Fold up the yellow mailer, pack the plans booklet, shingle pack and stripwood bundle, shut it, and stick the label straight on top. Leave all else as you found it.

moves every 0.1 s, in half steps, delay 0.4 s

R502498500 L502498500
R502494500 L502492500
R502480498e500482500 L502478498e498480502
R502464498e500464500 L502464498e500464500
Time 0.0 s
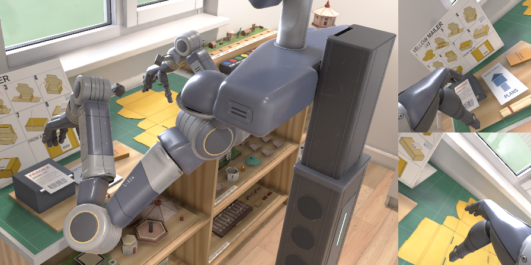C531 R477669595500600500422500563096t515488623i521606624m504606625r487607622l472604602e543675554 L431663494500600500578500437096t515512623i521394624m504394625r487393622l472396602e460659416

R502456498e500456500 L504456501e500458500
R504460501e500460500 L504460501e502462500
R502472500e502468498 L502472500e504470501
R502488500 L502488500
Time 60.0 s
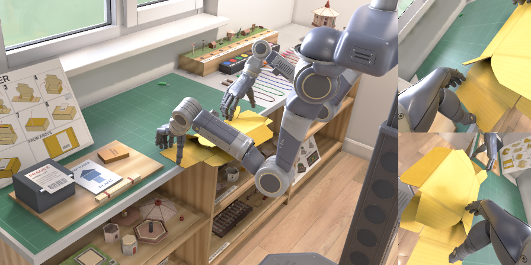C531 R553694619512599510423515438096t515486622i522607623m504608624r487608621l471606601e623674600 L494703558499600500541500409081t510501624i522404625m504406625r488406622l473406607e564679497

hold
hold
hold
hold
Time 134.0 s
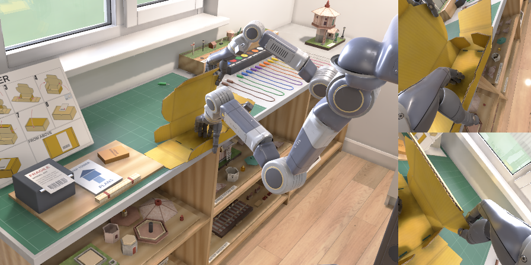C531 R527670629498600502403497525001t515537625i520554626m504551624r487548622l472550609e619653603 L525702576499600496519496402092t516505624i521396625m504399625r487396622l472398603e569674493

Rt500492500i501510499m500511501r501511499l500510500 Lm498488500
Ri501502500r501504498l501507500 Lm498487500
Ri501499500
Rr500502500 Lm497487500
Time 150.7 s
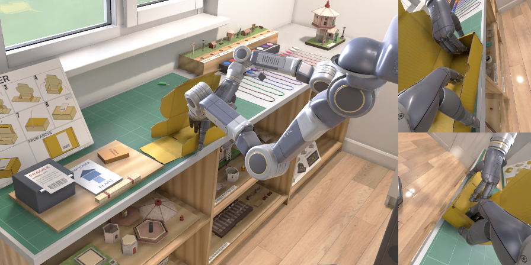C531 R538700615502600504437505422003t517541622i520560624m504559624r488559620l472558609e620651606 L517702580498600496491496401096t515511623i521397625m504396625r487396622l472398603e558668497

Rt499511496i500496499m501496499 L529486508502466498500m502499500
R504510499t499510496i499497499m500497499 L523464507504470499500
R507510497498500498500t499509497 L515430505502478500500m500499498
L513416505502484500500t500496501i500504500m500501498r500504500l500503501
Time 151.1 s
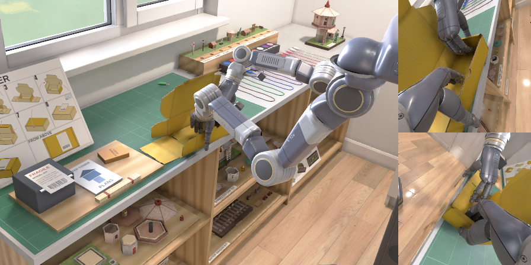C531 R538700615502600504437504422004t517540623i521560624m504559624r488560621l472558609e620651606 L521702581499600498512498401096t515510623i521397625m503398627r487396622l472398603e565672495

Ri500497499 L515436507506488501500m499502499
Rt500509497 L516466510512490501500t500492501i500505500m500504500r500504500l500503501
L518484510514490501500i500504500m500505500r500504500l500502501
R506510499500500500500 L518494510514490501500t500495500i500505500m500505500r500504500
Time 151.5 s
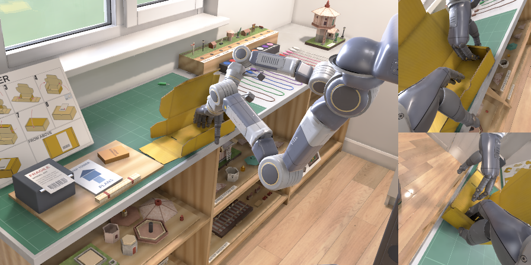C531 R537700615502600503437503423005t516540623i520561625m504559625r488559621l472558609e620651606 L525691583500600501532501405096t515510623i521397625m504398626r487396622l472398604e567672497

Rt500508497 L518498510514492503500t500496500i500505500m500505500r500504500
L518498510516492503500t500496500i500505500m500510500r500509500l500491495
L518500510516492503500t500496500i500505500m500505500r500509500
L518500510514492501500t500491500i500505500m500509500r500508500
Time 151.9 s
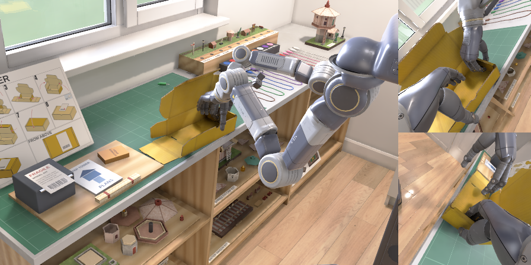C531 R537700615502600503437503423005t516540623i521561624m504559625r488559621l472558609e620651606 L529684585499599510540510409083t515502625i521404625m504402625r488402622l472402605e570674496

R507508497498502498500 L518500510514492501500t500491500i500505500m500505500r500504500
L518498510516492503500t500492500i500510500m500510500r500505500
R507510497500500500500i500498500r499500500 L518498510516492503500t500497500i500505500m500505500r500505500
R509508498500500500500 L519500508514492501500t500493500i500509500m500505500r500510500
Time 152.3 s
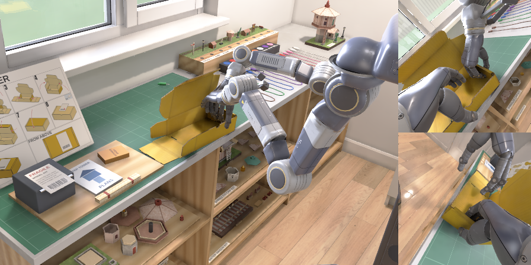C531 R537700615501600502437503422005t516540623i521561625m504559625r488559621l472558609e620651606 L533684589495597522546522414070t515496625i521411625m504411625r488412622l472394601e576677492

L520500510514492501500t500492500i500505500m500505500r500505500
L521500515514490503500t500490500i500510500m500510500r500509500
L526502520516490503500t500492500i500505500m500505500
L534506525514492501500t499498500i500505500m500505500
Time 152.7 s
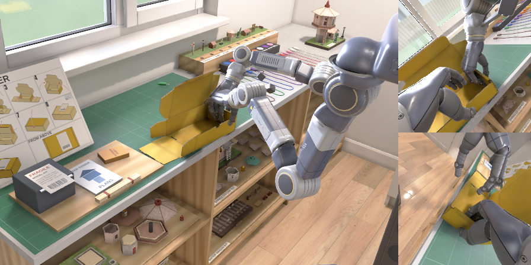C531 R537699615500600502437502423005t516540623i521561625m504560625r487559622l472558609e621652606 L537683592492594533551532420053t515488625i521419625m504420625r488419622l472393600e581678489

R506508499498500500500 L540512533508496502500t499498500i500503500m500503500r500504500
L538520534t500500499i500502500m500501500
L522528521t500494498i500503499m500502499
L507530506t500498500i500501500m500501500l500504503
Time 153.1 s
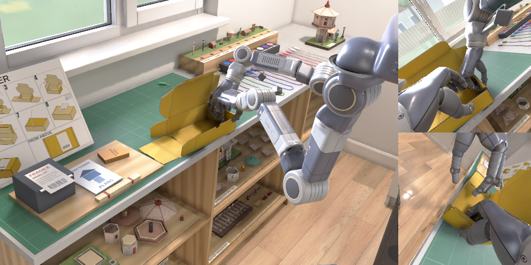C531 R537700615500600502436501423005t516540623i521561625m504560625r487559622l472558609e621652606 L542683596489590541556540427036t516478625i521427625m504427625r488427622l472393600e586679487

L500530498t500498500i500502500m500502500l501510506
L501526496t500496500i500503500m500502500l501516508
L503532495498500498500t501491498i500506499m500503499l501522506
R504508499498500500500 L503538495m500503499l500525503
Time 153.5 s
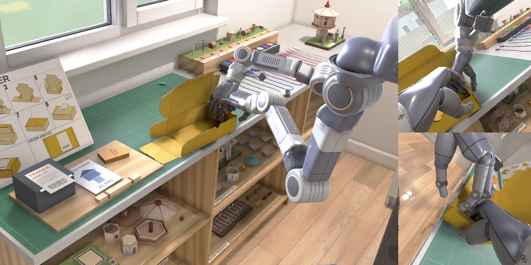C531 R537700615500600500437500423005t516540623i521561625m504560625r487560622l472558609e621652606 L548689602487589543556542429029t515475623i521431625m504430625r488430622l472394601e586679488

L503544495t500504501i500502500m500499500l500518501
L503548495
Ll500503500
Rt502509497i500497499m500495498 L498544498i499507500
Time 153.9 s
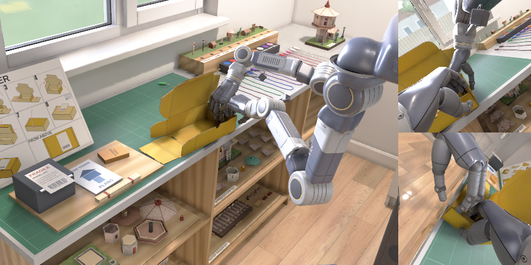C531 R538700615500600501436500423005t516540623i521561625m504560625r487560622l472558609e621651606 L548690602487587547555546430024t516470623i521429625m504432625r488430622l473414609e588680486

Rt502508497m500496498r501498500 Li499509500
Li498511500
Rt503514495i500494499m501494498 L496538499i498512500
Rt504524488i500489496m501491496r500497499 L494522499i498513499
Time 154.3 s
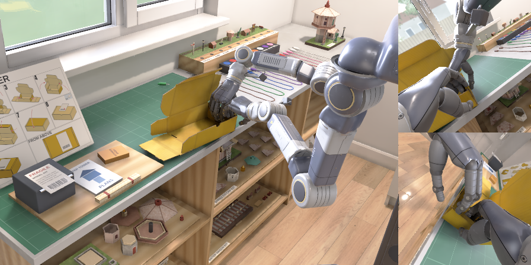C531 R538700615499600500436500423005t515540623i521561625m504560625r487560622l472558609e621651606 L549691601486586548555548431032t515475624i522424625m504431625r488430622l472428609e589680485

Rt505530484i499485494m501489495r500496498 L496504497i499513499
R504506499r500495498 L501486496489502496500i499513498
Rt505529484i499485494l500498499 L506466493
Rm500488495r501496499 L508450489i500507498
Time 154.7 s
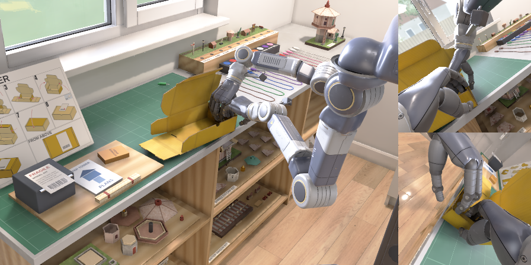C531 R538700615499600500436499423005t516541623i521561625m504560625r488559622l472558609e621651606 L549690601486586548555547431032t515475624i521426626m504431625r488430622l472428609e588680485

R509504498 L506448481496504499500t500502500i501493500m500498500r500498500l500498500
R516504499500500498500 L488466459488514498500i501490501
R522502503500498498500 L471482441480524496500t500504500i501489501m500496500r500497500l500496500
R525502505500494500500 L470488439478528497500
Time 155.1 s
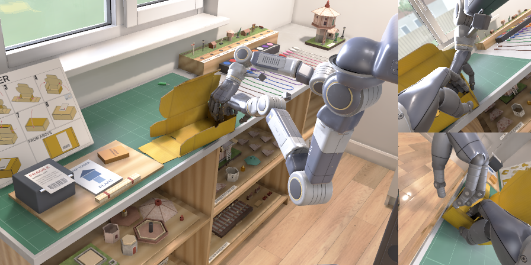C531 R538700615499600500437499423003t517542622i520561625m504560625r487558621l473557609e621652606 L549686600488589544555543428025t515476624i520439625m504431625r488430622l472428609e586679487

R529502506500494500500t503528484i500482493 L474490448478528499500t500504500i500495500m500496500r500497500l500496500
R532502505500494498500e519506508 L476496466476528499500
R530502504502494498500e518504510 L479500481475526501500t500504500i500496500m500496500r500496500l500497500
R530502504500494500500t501527485m501491495r500497499 L482502490475524503500
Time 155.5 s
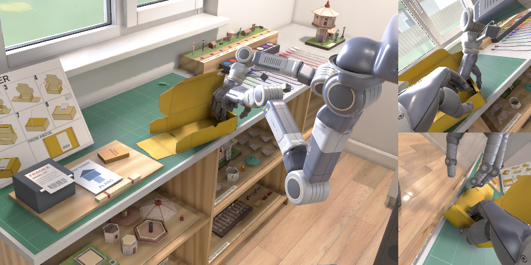C531 R541700616499600499439499421002t518543622i520562625m503559625r488556621l473556609e624653607 L545679589496594534544532416036t515479624i521428625m504427625r488427622l472425609e584679487

R527502506500494500500 L483502492473524503500t500504500i500496500m500496500r500496500l500496500
R525504505500494498500 L485502495473526503500m500498500
R522504503 L487502495479522502500e450474522
L493502496490512500500
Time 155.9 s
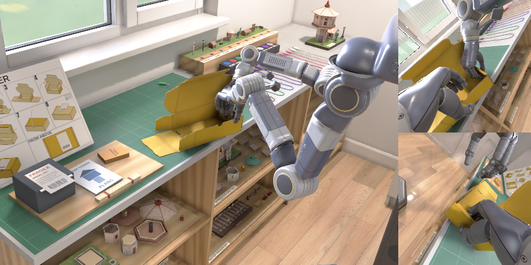C531 R547700617500600500442500419002t519543622i521563625m503558624r488555621l473556609e628655608 L540679583500598518528518406043t515482624i521424625m504424625r488424622l472422609e574676493

R506504499500498500500m501490496r500499500
hold
hold
L461508492500496502500t500499500i500501500m500501500r500501500l500501500
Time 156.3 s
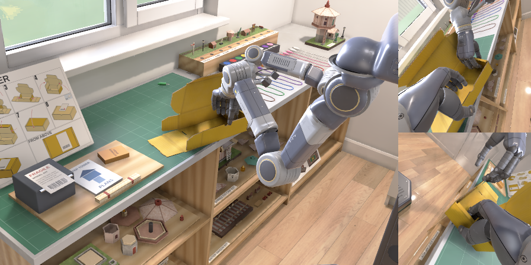C531 R551700618500600500444499417002t519543622i521563625m503558624r488554620l473556609e630656608 L537680581500600501511501401049t515485624i521421625m504421625r488421622l472418609e565671497

L426518484500494502500
Rt499527485m501490495 L432526484500492500500
L460536487500488500500
L488548491500482500500
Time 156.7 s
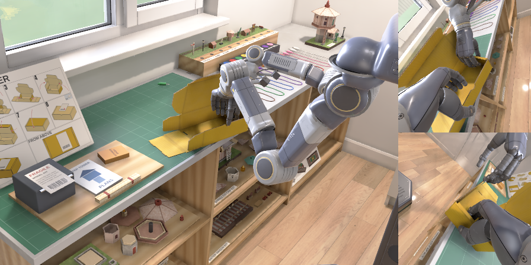C531 R551700618499600499445499417002t519543622i521563625m504558624r488554621l473556609e630656608 L536680581500600501510501401049t515485624i521421625m504421625r488421622l472418609e564671497

L506554493500480500500
L515540489500486500500
L520520482500492500500
L524506481500488502500
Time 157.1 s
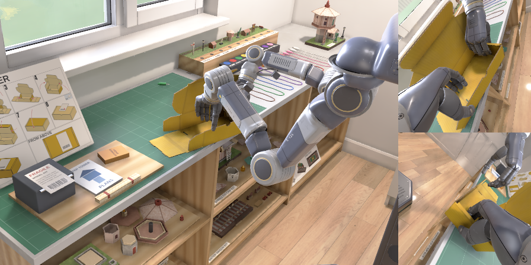C531 R551700618499600499445499417002t519543622i521563625m504558624r488554621l473556609e631656609 L523687578500600500518500402047t515484624i521422625m504422625r488421622l472419609e565672495

R500506500 L530502484500482502500
L533500487500480500500
R500504502t498527486r500499500 L533500487500480500500
L533500487500480500500
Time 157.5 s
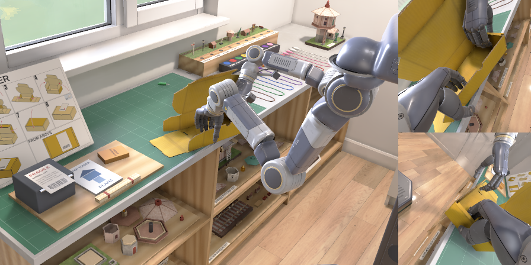C531 R551700618499600499445499417002t519543622i521563625m504558624r488554621l473556609e630656609 L527695575500600500529500404047t515484624i521422625m504422625r488421622l472419609e572676491

R498506502 L531500488500480500500
L520500492
Rt499528485i499484494r501495498 Li500503500
Li500504500
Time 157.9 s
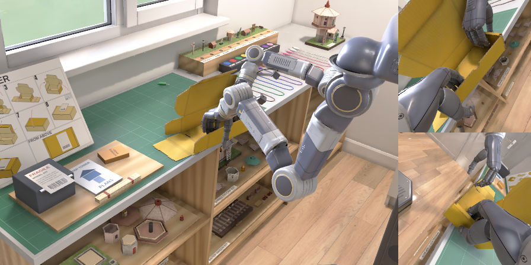C531 R551700618499600499445499416003t517542622i521561625m504559625r487556622l473556609e630656609 L534695572500600501545501411048t515484624i521420625m504422625r488421622l472419609e579678488

hold
Rt500531482i500483493m501488494 L502498498i500504500
Rt501533480i500481492m501487493 L505500495i500504500
Rt500531482i499483493 L508500493i500505500
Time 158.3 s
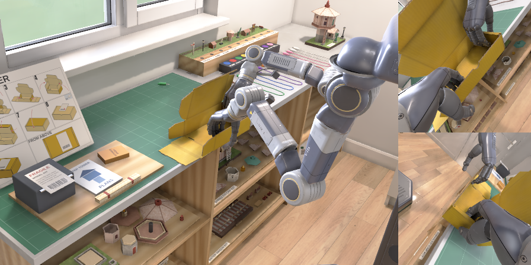C531 R551700618499600499445499416003t516542622i521561625m504559625r487557622l473556609e630656609 L537695571500600500550501413048t515484624i521420625m504422625r488421622l472419609e581679487

R500504500500502498500t499524488i498488495m500490495r500496499 L500496498
Rt498515493i499492497m500493496r500497499 L493494505
R500504498500504498500t500505498i501497499m500497499r500499500 L488494510i500505499
Rt500499500i501501500m500501500r500501500l500501500 L488490510
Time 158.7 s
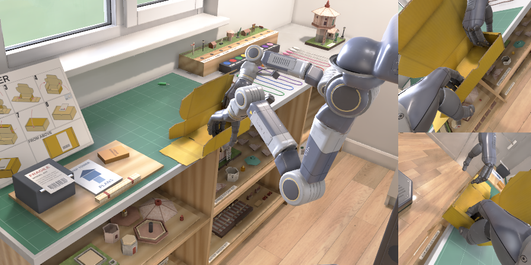C531 R551700618499600499446499416003t517542622i523561625m505559625r488557622l473557609e630656609 L537695571500600500549501413048t515484624i521420626m504422625r488421622l472419609e582679486

R502504498t500499500i501502500m500502500r500502500l500502500 L490484508500502500500i500498500
R502500498i501501500m500501500 L492476507500506500500
R505484497496502501500t500499500i501502500m500502500r501502500l500503500 L493470503500508500500i500497500
R507464495491502504500t500493500i500505500m500505500r501506500l500507500 L494466501500508500500
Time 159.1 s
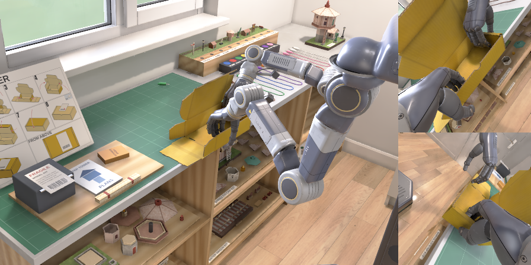C531 R551700618500600499445500417005t516540622i522561625m505559624r487558622l472557609e630656609 L536694572500600500549500413045t515484624i521425625m504422625r488421622l472419609e579678488

R509442496488502510500t499485501i499509500m500509500r500509499l500509501 L496464501500510500500i500499500
R513430497483504511500t499490501i499505500m500505500r500506499l500508500 L496466501500510500500
R515450505487516505500t499491501i499505500m500505500r500507500l500508500 L497478505500510500500
R517476516490530500500t499494501m500503501r500505500l500507500 L502492509500508500500
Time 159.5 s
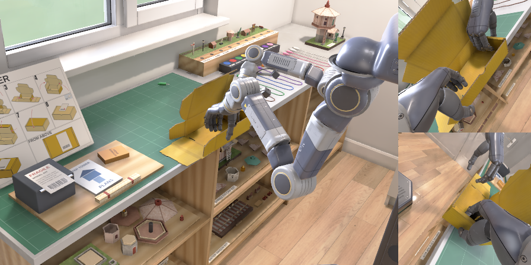C531 R551698618500600497444497417009t516539623i523564625m505562625r488560622l473560609e631656609 L534688573500600500545500411047t515484624i521423625m504422625r488421622l472419609e575676491

R517488518493536496500i499501501 L504498509500508500500
R518490520493536496500t500496500i499501500m500502500r500503500l500503500 L506498511500508500500
R516490520493536496500t500498500 L506498511502508500500
R516490520493536494500t500498500i500502500m500502500r500502500l500502500 L504498509502508500500
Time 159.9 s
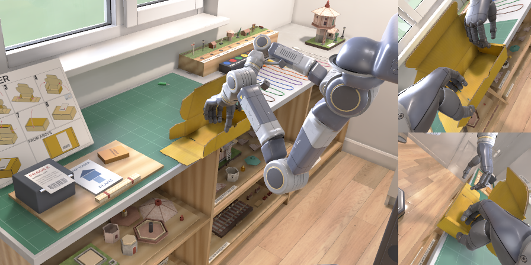C531 R554686618493599488437486424029t515526624i522571625m504569625r488569622l473570609e635658609 L533682574500600500538500408047t515484624i521422625m504422625r488421622l472419609e571675494

R516492520493536494500 L504498509500508500500
R516490520493536496500t500498500i500502500m500503500r500502500l500502500 L504498511500508500500
R515490517493536496500t500498500l500502500 L504498511500508500500
R513492517493534496500t500497500i500502500m500502500r500502500l500502500 L504498509500508500500t500501500m500499500r500499500
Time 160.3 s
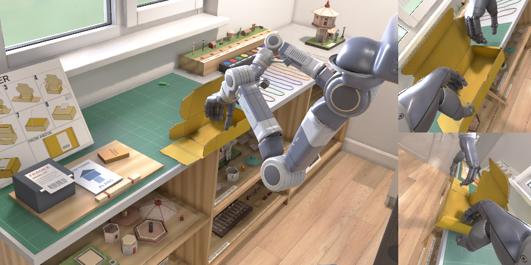C531 R558684624492598483416485448036t515521624i521573625m504572625r488573622l473575609e640663607 L534682577500600500532500405047t515484624i521422625m504422625r488421622l472419609e569674495

R510492519491534496500l500502500 L504498509500508500500
R507492518488536498500t500497500i500502500m500502500r500502500l500502500 L504498509500508500500
R503492517488534498500 L504498509502508500500
R501494516488534498500t500497500i500502500m500503500r500503500l500503500 L504498509502508500500
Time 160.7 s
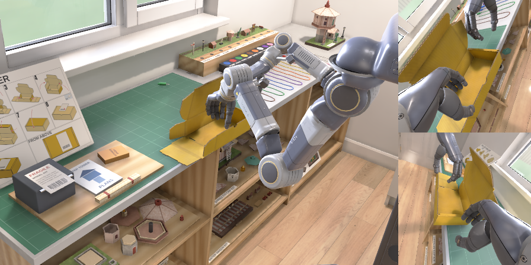C531 R560682628491598480405485471040t515520624i521575625m504575625r488575622l473577609e644666603 L534682580500600500527500404047t515484624i521422625m504422625r488421622l472419609e567673496

R497494516488534498500i500502500 L504498509500508500500
R495494513488534499500t501498500i500503500m500503500r500503500l500503500 L506498509500508500500i500499500l500499500
R495494513488534499500 L504498509500508500500
R495496515486534499500t500498500i500503500m500502500r500502500l500502500 L504496509500508500500
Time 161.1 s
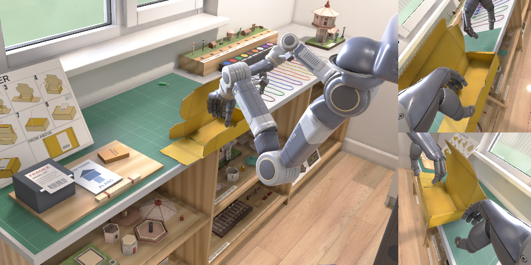C531 R561681632487596474401486499045t515517624i521577625m504577625r488577622l473579609e646668601 L535682582500600500521500402048t515485624i521422625m504421625r488421622l472419609e566672498

R495494515486534499500t500498500 L504496509500508500500
R493494513488532499500i500501500e502502498 L502504511500508500500
R487498512492520500500 L494528509500514500500
R483500511 L486552507502518500500
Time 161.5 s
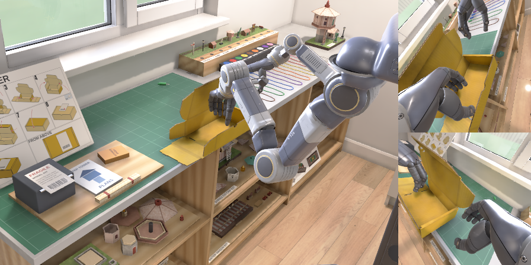C531 R560680635480593469404489526050t515515624i521579625m504580625r488580622l473582609e646669599 L536682585500600500514500401049t515485624i521421625m504421625r488421622l472418609e564671499

R481500512 L482566507502520500500
R481500512 L482566507500520500500
R481500510 L485560505500516500500
R481498510 L487550501502512500500
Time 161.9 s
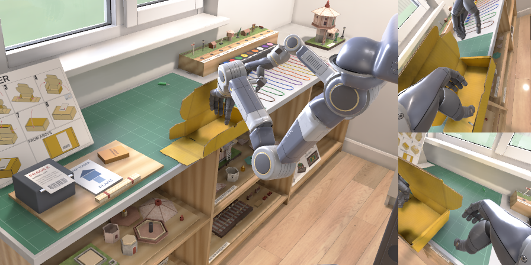C531 R557679639475590466411492545053t515513624i521581625m504580625r488581622l473583609e645669599 L535688588500600500503500400049t515485624i521421625m504421625r488421622l472418609e564670500

R481500510 L494540501502508500500
R481500510 L500528500
R489500506 L503522496
hold
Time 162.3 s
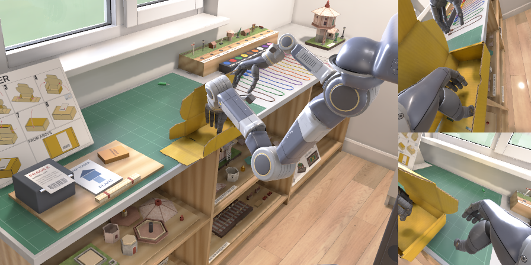C531 R552680642475591466411492544053t515513624i521581625m504580625r488581622l473583609e642666602 L531701589500600500490500400049t515485624i521421625m504421625r488421622l472418609e563670499

Lt499498500
hold
R497498495t500503500i500497500m500497500r500497500l500497500 Lt499497500
R484494480502502498500t500508500i500496500m500498500
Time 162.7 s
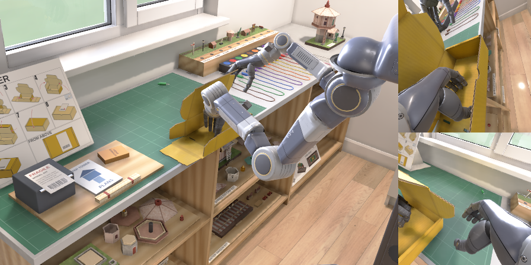C531 R550680643475591466411492544053t515513624i521581625m504581625r488581622l473583609e640665604 L531703589500600501489501401050t516487624i521422625m504421625r488421622l472418609e563670500

R472492466502504498500t500503500i500497500m500497500 Lm500499501
R490494461504504499500t500506500i500497500l499499500 Lt499496501
R516496462506500499500t500498500i500499500 Li499498501
R532500454512498501500 Lt498495501
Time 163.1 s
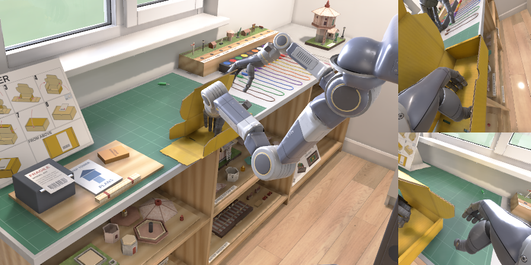C531 R548679642475591467411492545048t515516624i521579625m504579625r488579622l473581609e640665603 L531703590500600501489500401050t516487624i521422625m504421625r488421622l472418609e563670500

R531502441520496504500
R510506431527496510500t500499500
R488506428527496516500 Lt498495499i500498500m499499500
R470508439526500522500
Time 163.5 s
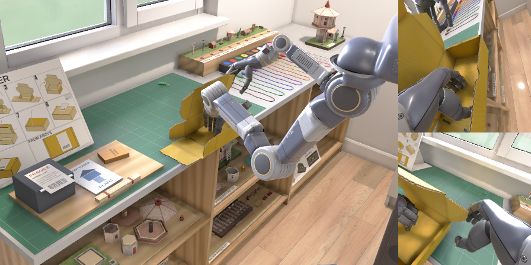C531 R549678635475592471412490546044t515518624i521577625m504577625r488578622l472580609e643670597 L531702590500600500489500401050t516487625i521421626m504421625r488421622l472418609e563670500

R454510447523504525500i502499500 Lt498494499
R448510467523508525500 Li501497500m500498501
R447510481522508523500i502501500 Lt499494499
R455506499513506515500i503501500
